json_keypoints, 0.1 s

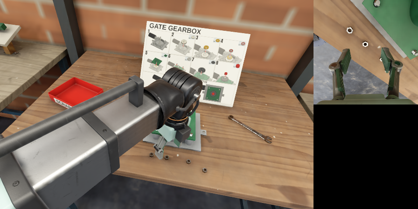R 659 -27 57, 0 0 -100, 98 -21 0, 62. Base. Camera 384 -172 512, 59 44 -68, 64 -76 6
{"arm": {"points": [658.6, -26.7, 176.8, 618.3, -17.9, 56.8, 698.9, -35.3, 56.8]}, "base": [0.0, 0.0, 0.000]}

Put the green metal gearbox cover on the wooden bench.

{"arm": {"points": [672.0, -19.6, 242.8, 634.6, -2.2, 122.8, 709.6, -36.7, 122.8]}}
